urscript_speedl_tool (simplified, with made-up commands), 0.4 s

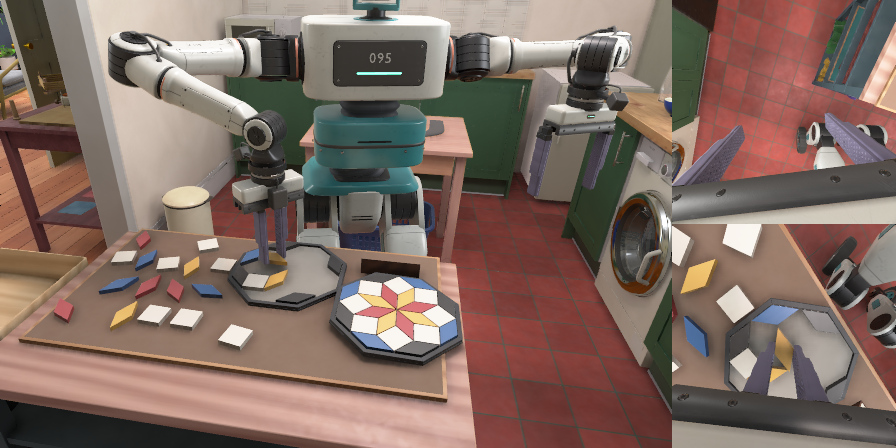R -123 502 797, 0 100 0, 81 0 58, 28. L 476 378 881, 0 100 0, -96 0 -29, 128. Base. Camera 545, 1 48 88, 100 -1 0

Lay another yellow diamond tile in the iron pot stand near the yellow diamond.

right: speedl(in_tool([-0.001, 0.000, 0.004, 0.00, -0.01, 0.02]), a=5)
right: rq_move(210)
left: speedl(in_tool([0.000, 0.000, 0.000, 0.00, 0.00, 0.00]), a=5)
left: rq_move(0)
set_base([0.000, 0.000, 0.000])
